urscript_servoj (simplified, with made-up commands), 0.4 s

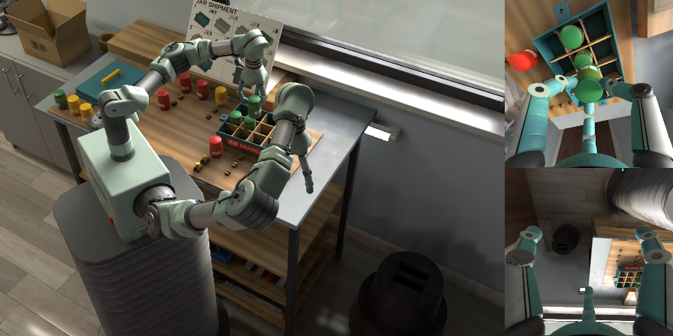R joints -23 132 55 96 -97 134 81, 377 -319 1274, 0 0 -100, 0 100 0, 142, tips 0 -82 147, 71 41 147, -71 41 147. L joints 98 30 -80 73 -137 134 33, 586 207 1068, 0 1 -100, 79 61 0, 38, tips 0 26 146, 24 -14 146, -23 -13 146. Torso joints 357. Base. Camera -235 -1147 2340, 36 60 -72, 85 -53 -2
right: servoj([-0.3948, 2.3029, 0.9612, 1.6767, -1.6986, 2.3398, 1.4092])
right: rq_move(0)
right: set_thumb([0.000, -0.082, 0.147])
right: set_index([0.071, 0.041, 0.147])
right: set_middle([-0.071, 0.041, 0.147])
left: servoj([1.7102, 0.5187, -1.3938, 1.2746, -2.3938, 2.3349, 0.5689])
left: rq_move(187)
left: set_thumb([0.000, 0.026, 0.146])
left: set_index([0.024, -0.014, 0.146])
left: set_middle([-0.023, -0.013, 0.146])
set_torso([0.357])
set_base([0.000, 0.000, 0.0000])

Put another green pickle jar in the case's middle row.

right: servoj([-0.3937, 2.3022, 0.9623, 1.6783, -1.6978, 2.3401, 1.4107])
left: servoj([1.6966, 0.4121, -1.3893, 1.1893, -2.3994, 2.3045, 0.6065])
left: rq_move(214)
left: set_thumb([0.000, 0.012, 0.140])
left: set_index([0.005, -0.004, 0.138])
left: set_middle([-0.005, -0.003, 0.138])
set_base([0.000, 0.000, -0.0001])
